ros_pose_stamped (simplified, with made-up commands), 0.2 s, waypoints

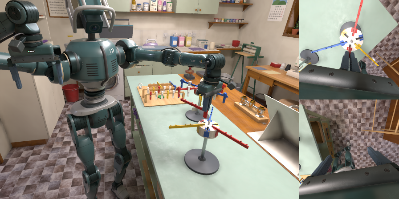R 330 -344 1291, -1 0 -100, -35 -94 0, 110. L 642 206 1131, -1 1 -100, -10 -99 -1, 5. Base. Camera 988 -467 1511, -65 62 -44, 68 73 3
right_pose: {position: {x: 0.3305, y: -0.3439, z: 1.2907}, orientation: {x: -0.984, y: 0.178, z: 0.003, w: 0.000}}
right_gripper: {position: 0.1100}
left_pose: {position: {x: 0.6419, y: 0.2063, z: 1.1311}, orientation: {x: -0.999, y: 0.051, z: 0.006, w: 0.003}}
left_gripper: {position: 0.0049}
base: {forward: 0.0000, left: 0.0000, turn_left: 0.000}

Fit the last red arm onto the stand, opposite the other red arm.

right_pose: {position: {x: 0.3308, y: -0.3443, z: 1.2905}, orientation: {x: -0.984, y: 0.178, z: 0.003, w: 0.000}}
left_pose: {position: {x: 0.6439, y: 0.2045, z: 1.1241}, orientation: {x: -0.998, y: 0.051, z: 0.035, w: 0.002}}
left_gripper: {position: 0.0000}
base: {forward: 0.0001, left: 0.0000, turn_left: 0.000}
